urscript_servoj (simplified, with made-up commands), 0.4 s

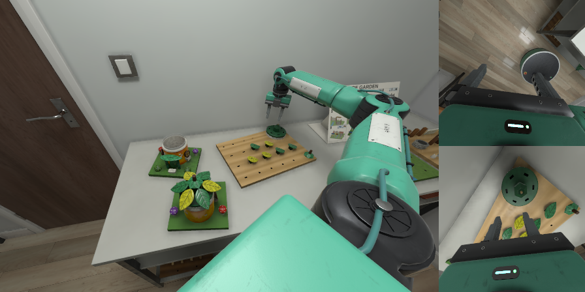R joints 87 81 -87 71 -89 91 -127, 515 -718 143, -1 3 -100, -89 -46 0, 49. L joints 31 114 -18 121 115 -92 21, 359 502 314, 0 0 -100, 0 -100 0, 110. Torso joints 598. Base. Head -38 42. Camera 118 -52 596, 58 -46 -67, -61 -79 0
right: servoj([1.5131, 1.4071, -1.5151, 1.2388, -1.5568, 1.5821, -2.2148])
right: rq_move(142)
left: servoj([0.5394, 1.9949, -0.3192, 2.1088, 2.0139, -1.5971, 0.3643])
left: rq_move(0)
set_torso([0.598])
set_base([0.000, 0.000, 0.0000])
set_head([-0.6620, 0.7355])

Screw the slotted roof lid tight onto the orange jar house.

right: servoj([1.4460, 1.4009, -1.5254, 1.1073, -1.5554, 1.4936, -2.3080])
set_base([0.000, 0.000, -0.0002])
